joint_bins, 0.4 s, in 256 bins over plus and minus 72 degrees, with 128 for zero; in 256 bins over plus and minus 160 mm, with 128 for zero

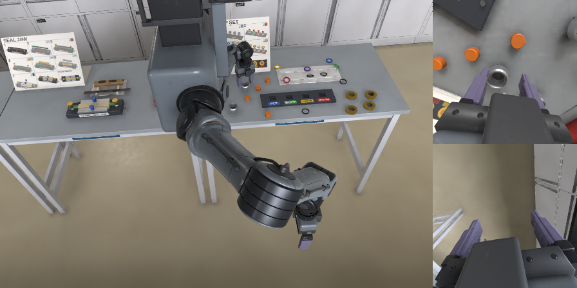R joints -40 122 7 129 -47 -3 142, 322 -382 259, 0 0 -100, 0 -100 0, 94. L joints 5 -1 76 93 -59 -95 -85, 219 568 67, 0 0 -100, -93 -38 0, 59. Torso joints 630. Base. Camera 112 -843 1265, -4 64 -77, 100 -2 -6

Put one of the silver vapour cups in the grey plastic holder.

128 128 128 128 128 128 128 255 128 136 152 122 122 128 110 161 128 128 128 128
